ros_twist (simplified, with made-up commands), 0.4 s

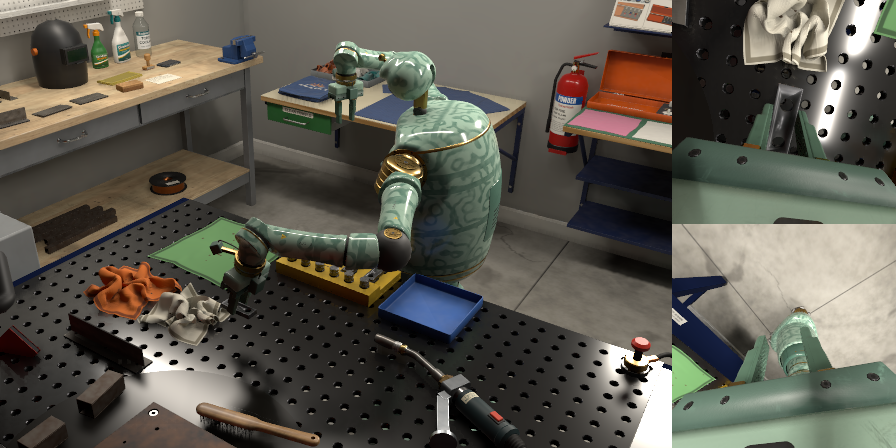R 406 -287 251, 0 -1 -100, -58 -81 0, 42. L 359 623 97, 31 -8 -95, -26 -97 -1, 29. Base. Camera -298 1825 1026, 29 -84 -47, -94 -33 1

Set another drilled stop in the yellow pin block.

right_twist: {linear: {x: 0.000, y: 0.000, z: 0.000}, angular: {x: 0.00, y: 0.00, z: 0.00}}
right_gripper: {position: 0.042}
left_twist: {linear: {x: -0.010, y: -0.152, z: 0.014}, angular: {x: 0.02, y: 0.00, z: -0.64}}
left_gripper: {position: 0.015}
cmd_vel: {linear: {x: 0.000, y: 0.000}, angular: {z: 0.000}}
